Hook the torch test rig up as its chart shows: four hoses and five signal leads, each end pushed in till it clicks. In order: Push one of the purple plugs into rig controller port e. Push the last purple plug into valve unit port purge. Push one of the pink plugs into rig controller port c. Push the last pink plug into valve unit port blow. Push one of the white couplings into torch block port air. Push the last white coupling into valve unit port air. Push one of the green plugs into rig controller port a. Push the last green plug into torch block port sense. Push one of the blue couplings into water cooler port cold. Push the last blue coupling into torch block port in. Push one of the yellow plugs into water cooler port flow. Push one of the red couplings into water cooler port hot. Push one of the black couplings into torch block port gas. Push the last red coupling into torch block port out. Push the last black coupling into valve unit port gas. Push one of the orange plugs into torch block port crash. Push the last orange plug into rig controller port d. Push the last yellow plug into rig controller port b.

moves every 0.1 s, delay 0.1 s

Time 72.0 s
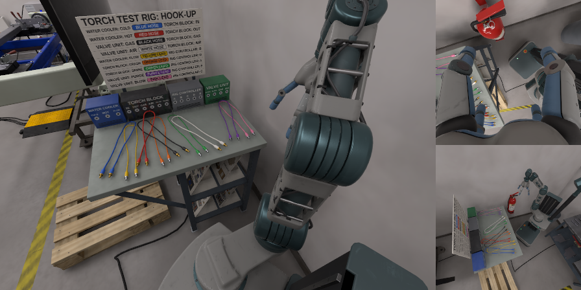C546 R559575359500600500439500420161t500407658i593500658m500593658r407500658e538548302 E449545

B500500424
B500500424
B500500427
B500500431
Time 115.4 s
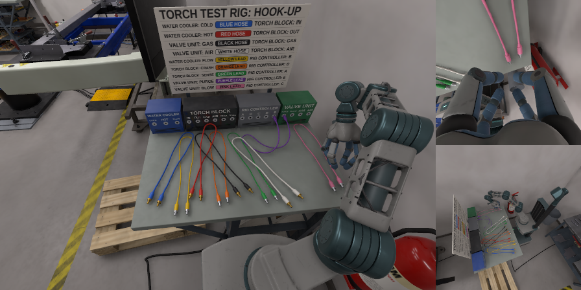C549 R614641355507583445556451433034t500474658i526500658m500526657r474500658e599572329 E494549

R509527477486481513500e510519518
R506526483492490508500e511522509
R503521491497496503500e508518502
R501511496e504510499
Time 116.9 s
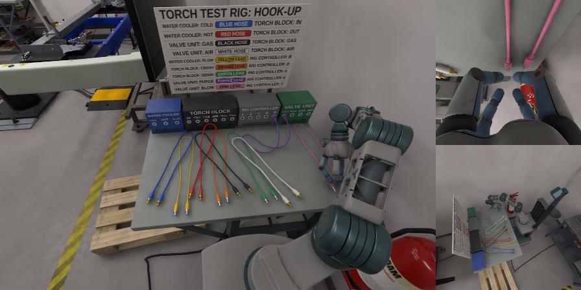C549 R617657348507574433576452455034t500474658i526500658m500526657r474500658e605586337 E494549

R499514502e502513501
R500510501e502510502
R500507501e501506500
hold
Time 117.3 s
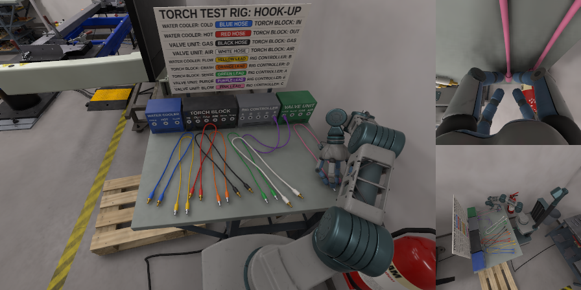C549 R617663349506574433575452454033t500474657i525500657m500526657r474500658e606591338 E494549

Rt500498501i502500501
Rt500497501i503500501
Ri504500501
Rt500496501
Ri505500501
R500502500t500495502
R500503500t500509501i491500501m500488500r512500500
R500504500
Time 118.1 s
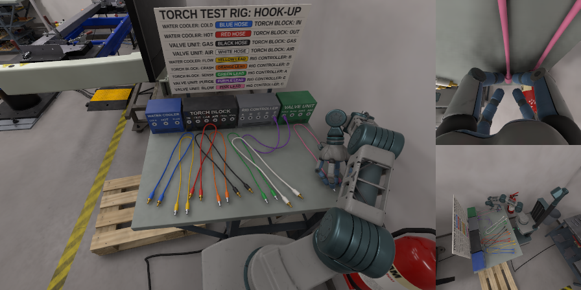C549 R617664350506574433575453454031t500476656i524500656m500526657r474500658e606592338 E494549

Rt500509501i491500501r508500500
Rt500508495i487500492m500487492r513500492
Rt500519486i471500479m500474480r527500480
Rt500524482i464500471m500470475r531500474
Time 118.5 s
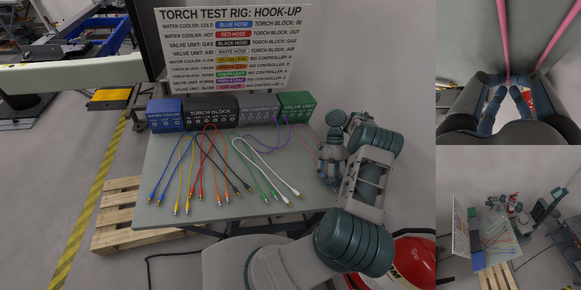C549 R617664350506575434575453454013t500481659i520500658m500513656r486500656e606592339 E494549

Rt500525483i463500471m500473477r528500476
R500500499501500500500t500525483i462500470m500473476r528500475
R500493499506500501500
R500485498513500501500
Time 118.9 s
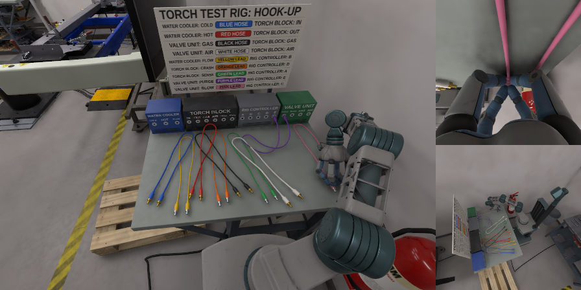C549 R617665349506575434575453454006t500483655i518500656m500508651r491500652e606593338 E494549

R500476498519500501500t500522486i466500474m500477481r525500480
R500471498521500502500t500524484i462500470m500474477r528500476
R500467498514500502500
R500468499
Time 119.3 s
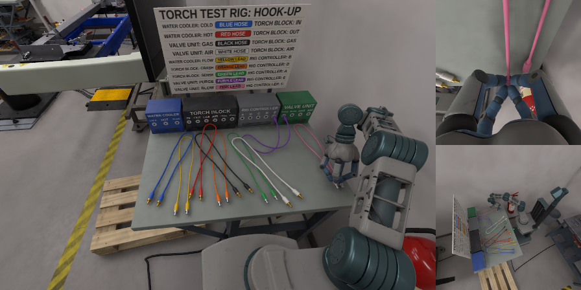C549 R617656350505589454576467444006t500483655i518500655m500508651r491500651e607586323 E494549

R499480502
R499493501500501500500
R500499499t500520488i468500477m500479484r523500483
Rt500515492i475500484m500486490r516500489
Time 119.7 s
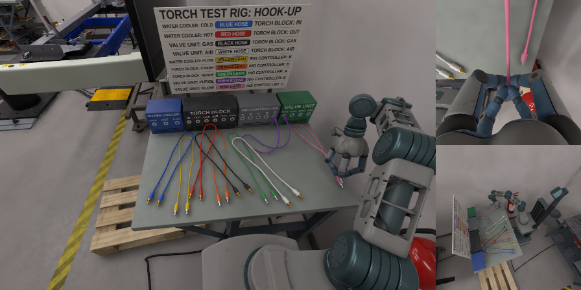C549 R617647349504591458576470442006t500483655i518500655m500508651r491500651e606578319 E494549

Rt500509496i482500490m500493496r508500495
Rt500509496i483500490m500494496r508500495
R497499501499502500500
R492498504499505500500
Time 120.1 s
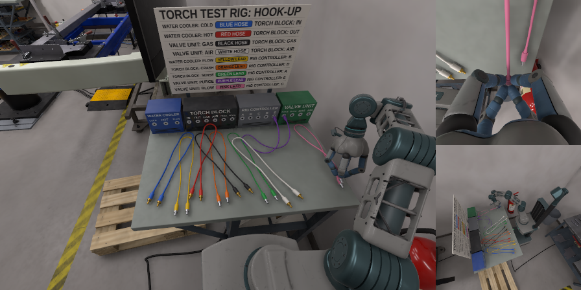C549 R617647349504591458576470442009t500482656i519500656m500509651r490500652e606578319 E494549

R487498507499508500500
R483497508499512500500
R478496510499515500500
R475495512499517500500t500511494i480500488m500490494r511500493
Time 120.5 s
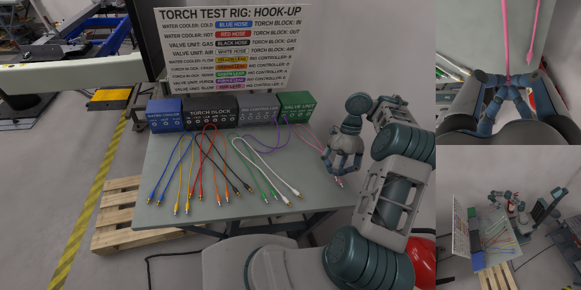C549 R612647352499590456569469434009t500482656i519500656m500509651r490500652e604576321 E494549

R474495514499518500500t500514492i476500485m500486491r515500490
R474495514499518501500t500517490i472500482m500482488r519500487e490486513
R475496514499518501500t500520488i468500478m500479484r523500483e490487514
R476496514499518501500t500522486i465500474m500476481r526500480e489488512
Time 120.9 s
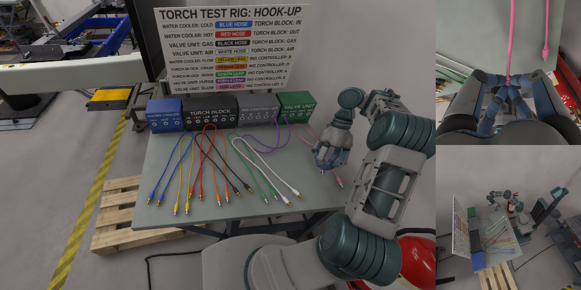C549 R601644357487589457550468419008t500482655i519500655m500509651r490500652e599569326 E494549

R477496512499517501500t500524484i462500470m500473477r529500476e488489511
R478496512499517501500t500521487i465500474m500477482r525500480e488491511
R478496514499517501500t500524485i462500470m500473478r528500476e489494513
R475496516499519501500e490497515
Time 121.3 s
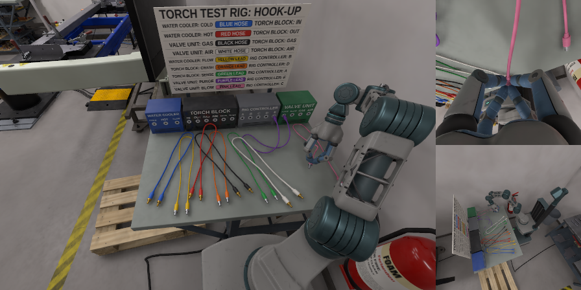C549 R590643362475588460528467410006t500483655i518500655m500508650r491500651e594565330 E494549

R472495518498523501500e492501514
R468495520498528502500m500474478e496503509
R467494522498530502500e502504501
R470494522498530503500e503502492
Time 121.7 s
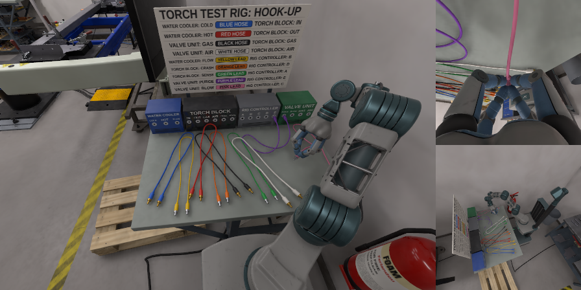C549 R578641370462587469497465406006t500483655i518500655m500508650r491500651e591564335 E494549

R471494523499532503500e502497484
R468493527500537504500e497491475
R465492531500544504500e489483468
R468491534501549504500
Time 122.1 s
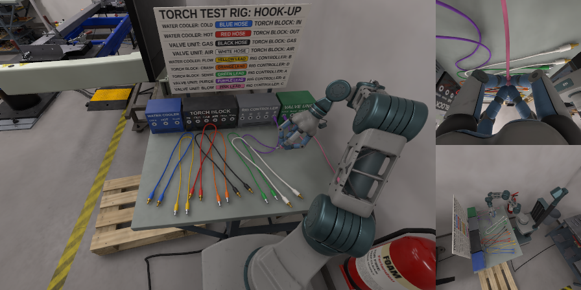C549 R564638380449585489455462419006t500483655i518500655m500508650r491500651e591563330 E494549

R474491533502550504500
R481490530503548503500
R487490527503545503500e471478466
R492490523504542502500e471482470
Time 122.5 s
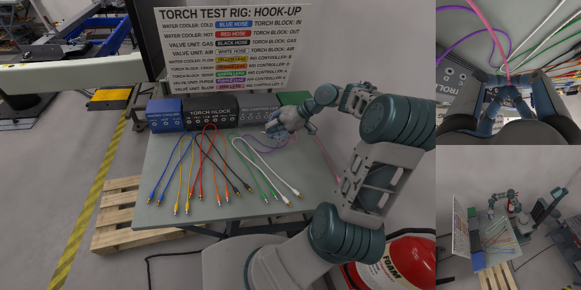C549 R551634395449582526416458466006t500483654i518500655m500508650r491500651e582554316 E494549

R497490519504538501500e474486474
R501489514503533500500e478491478
R503490511503528500500e481494483
R504491509503524500500
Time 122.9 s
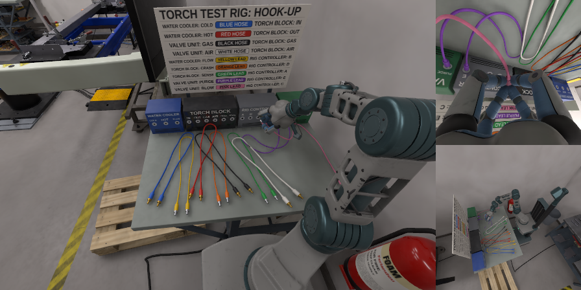C549 R550630405469579553411456513006t500483654i518500655m500508650r491500651e572548306 E494549

R505491507502520500500
R505492505501516499500
R503494504501512499500
R502495502501509500500t500523486i462500469
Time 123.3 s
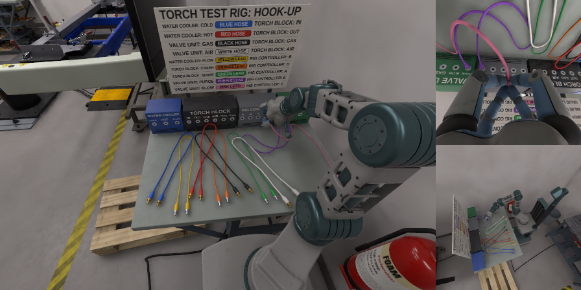C549 R552626408486577562419454538006t500483654i518500655m500508650r491500651e567547302 E494549

R502497501501506500500t500524484i462500471
Rt500522486i465500474m500477481r525500480
Rt500523485i464500473m500475480r527500478
Rt500517490i470500480m500482487r520500485
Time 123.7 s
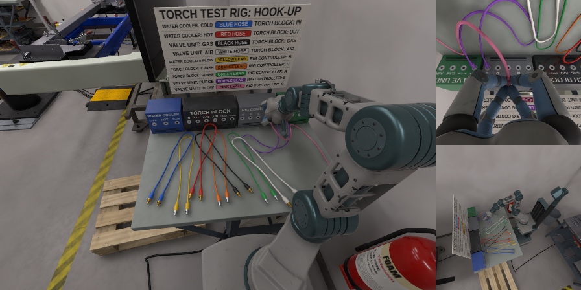C549 R553625409491576565423454544006t500483654i518500655m500508650r491500651e565547301 E494549

Rt500513493i477500486m500488492r514500491
Rt500508497i482500491m500494497r508500496
Rm500493496r509500495
R500500501t500509496
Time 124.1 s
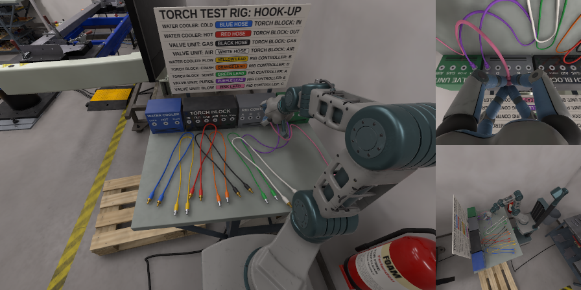C549 R553625409491576565423454544007t500483654i520500656m500509651r490500652e565547301 E494549

R499506506
R499513512
R498525520
R497535526t500511495i479500488m500490494r512500493
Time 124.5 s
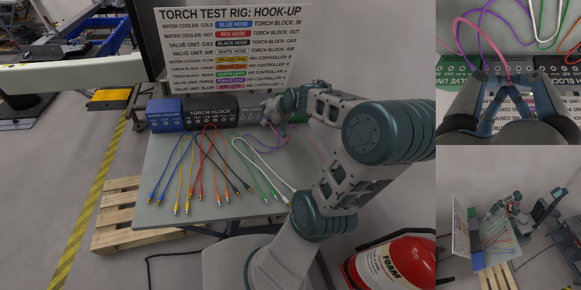C549 R552628411491576564423454544007t500483655i520500656m500509651r490500652e565547305 E494549

R497540529t500514493i474500485m500486491r516500490
R497539528t500516491i470500481m500482488r520500486
R498530523t500519489i466500477m500478484r523500483
R498520517t500521487i463500473m500475481r527500479
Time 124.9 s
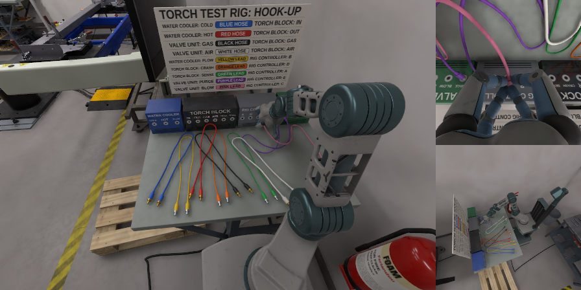C549 R551643423491576564423454544005t500485654i520500656m500509651r490500652e562551323 E494549

R500509509t500522485i459500468m500472477r530500475
Rt500520486i461500470m500474479r528500477
Rt500515491i468500478m500481486r521500484
Rt500510495i475500485m500488492r514500491
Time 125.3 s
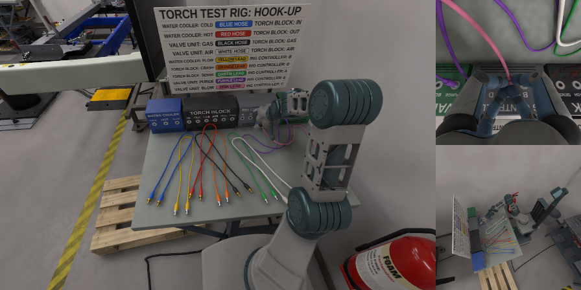C549 R550649427491576564423454544002t500486653i520500656m500508651r491500652e561554329 E494549

Rt500506497i481500490m500494496r509500495
hold
R500500500i480500489
hold
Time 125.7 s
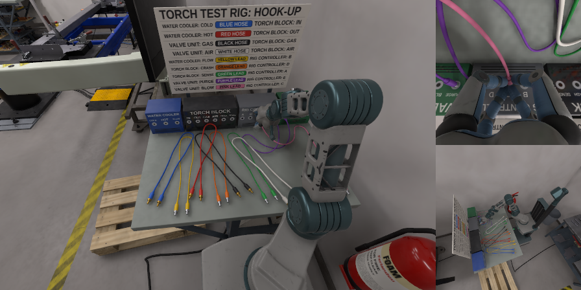C549 R550649427491576564423454544005t500485654i521500657m500509651r490500653e561554329 E494549

hold
hold
hold
hold
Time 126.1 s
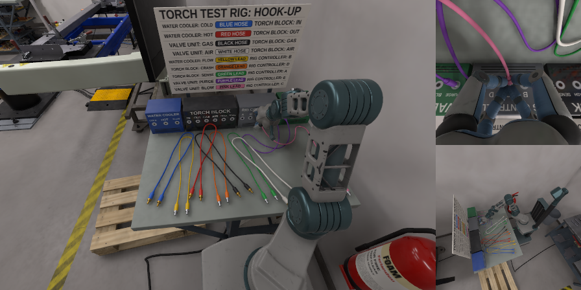C549 R550649427491576565423454544005t500485654i521500657m500509651r490500653e561554329 E494549

hold
hold
hold
hold
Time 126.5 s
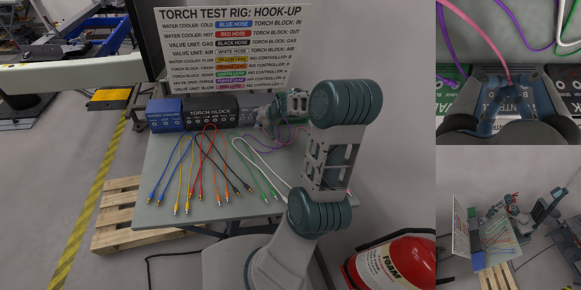C549 R550649427491576564423454544005t500485654i521500657m500509651r490500653e561554329 E494549

hold
hold
hold
hold
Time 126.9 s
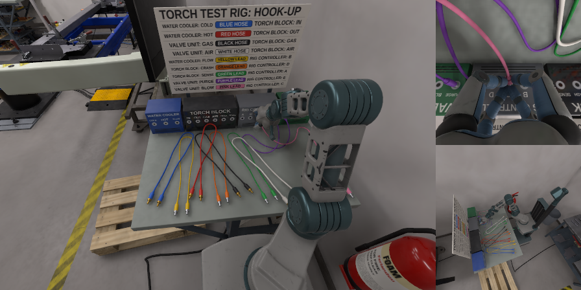C549 R550649427491576564423454544005t500485654i521500657m500509651r490500653e561554329 E494549

hold
hold
hold
hold
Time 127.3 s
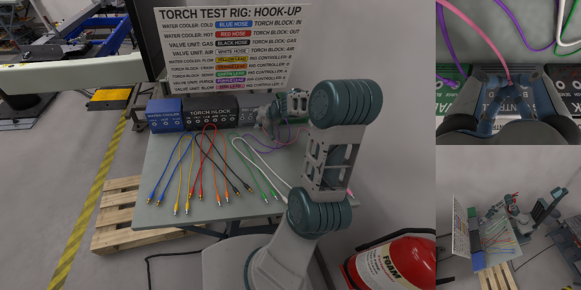C549 R550649427491576564423454544005t500485654i521500657m500509651r490500653e561554329 E494549

hold
hold
hold
hold
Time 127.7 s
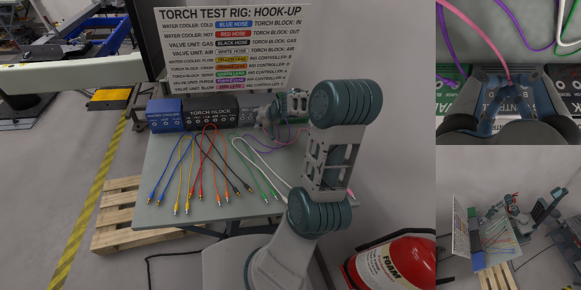C549 R550649427491576564423454544005t500485654i521500657m500509651r490500653e561554329 E494549

hold
hold
hold
hold
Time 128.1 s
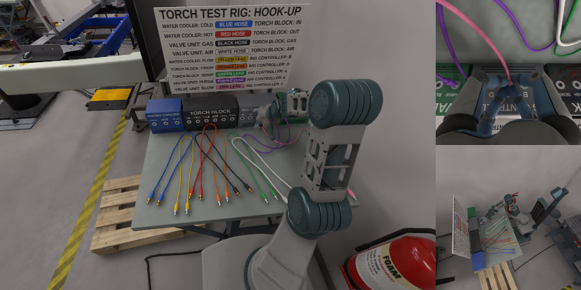C549 R550649427491576564423454544005t500485654i521500657m500509651r490500653e561554329 E494549

hold
hold
hold
hold
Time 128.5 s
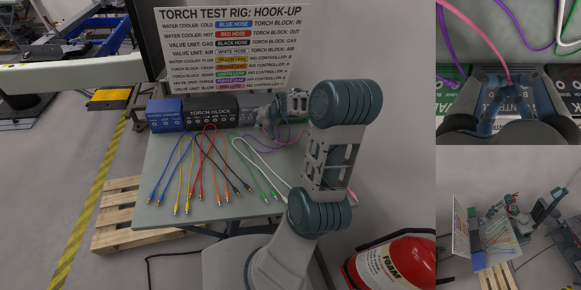C549 R550649427491576564423454544005t500485654i521500657m500509651r490500653e561554329 E494549

hold
hold
hold
hold
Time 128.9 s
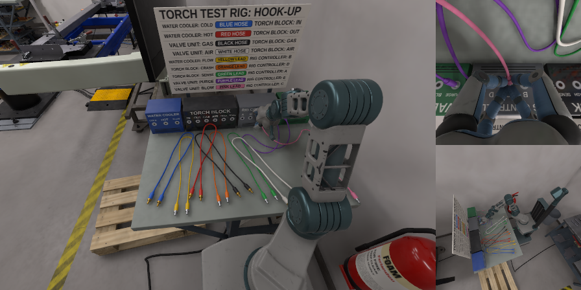C549 R550649427491576564423454544005t500485654i521500657m500509651r490500653e561554329 E494549

hold
hold
hold
hold
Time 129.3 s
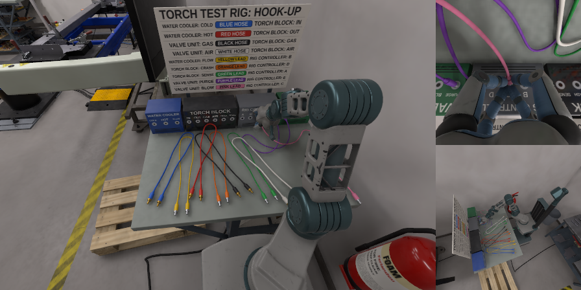C549 R550649427491576564423454544005t500485654i521500657m500509651r490500653e561554329 E494549

hold
hold
hold
hold
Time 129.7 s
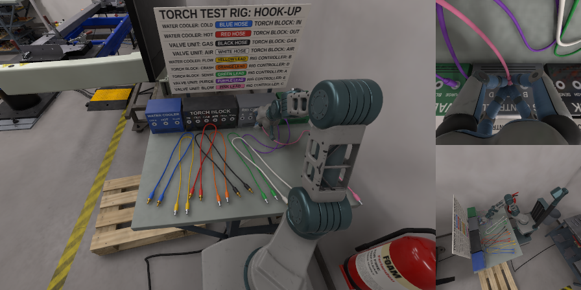C549 R550649427491576564423454544005t500485654i521500657m500509651r490500653e561554329 E494549

hold
hold
hold
hold
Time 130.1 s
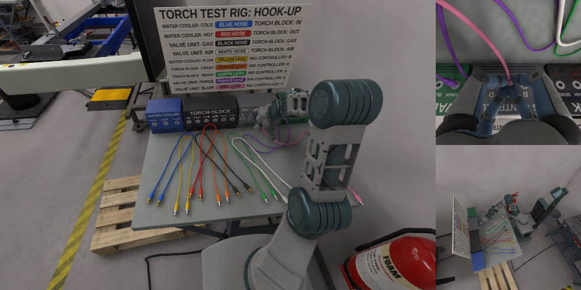C549 R550649427491576564423454544005t500485654i521500657m500509651r490500653e561554329 E494549

hold
hold
hold
hold
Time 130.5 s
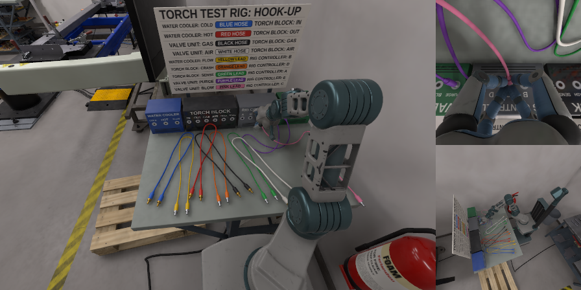C549 R550649427491576564423454544005t500485654i521500657m500509651r490500653e561554329 E494549

hold
R500500501499505499500
R499500502498510499500
R498499502t500509495i478500487m500490493r512500492
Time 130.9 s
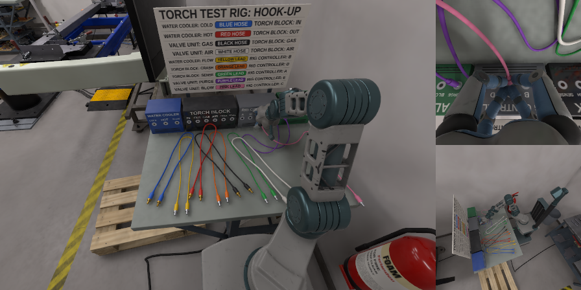C549 R550649428495577564425455548005t500485654i521500657m500509651r490500653e560554330 E494549

R500499501500503500500t500512493i473500484m500486491r516500489
Rt500507496i480500489m500492495r510500494
Rr509500494
hold
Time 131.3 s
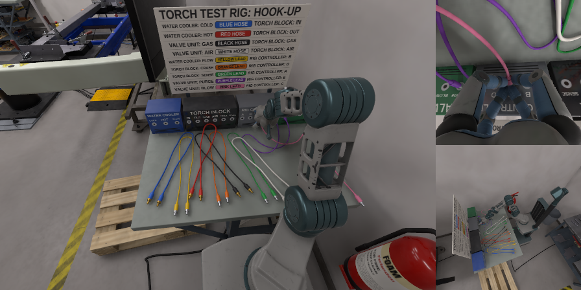C549 R550649428498577564427455552005t500485654i521500657m500509651r490500652e558553330 E494549

hold
hold
R500500502499501500500
R499501503498501500500
R499501504
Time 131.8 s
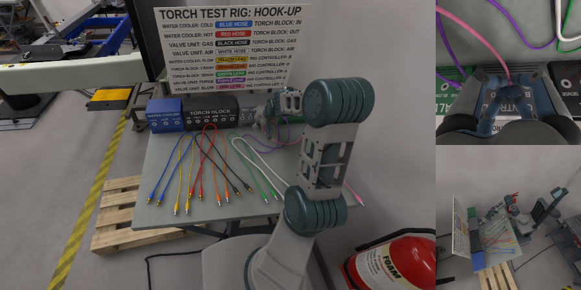C549 R550649428498577563428455552005t500485654i521500657m500509651r490500652e557553331 E494549

R500500505
R500500504
R499500503
R499500503
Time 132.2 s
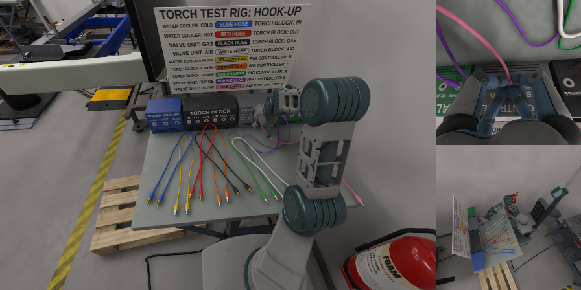C549 R550649430499578562428456553005t500485654i521500657m500509651r490500652e557554332 E494549

R499500504
Rt500511495i476500486m500488493r514500491
Rt500513493i471500483m500484490r518500488
Rt500516490i468500478m500480486r522500484
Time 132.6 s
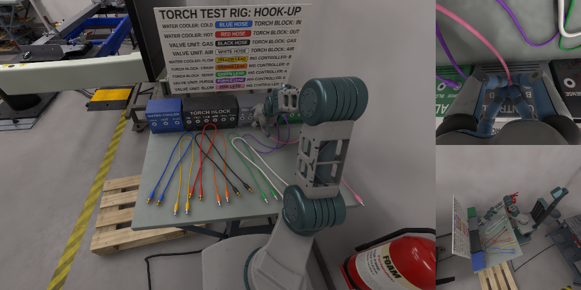C549 R550649431499578562428456554005t500485654i520500657m500509651r490500652e557554333 E494549

Rt500518489i464500475m500477483r525500481
Rt500521486i461500470m500474479r528500477
R500499503t500522485i460500468m500473477r530500475
R499499504i460500469
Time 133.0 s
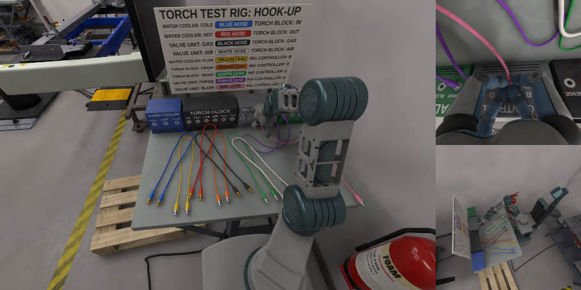C549 R550649431499578562428456554003t500486653i520500656m500507651r491500652e557554333 E494549

R499499505
R499500505
R499500506
R499499507
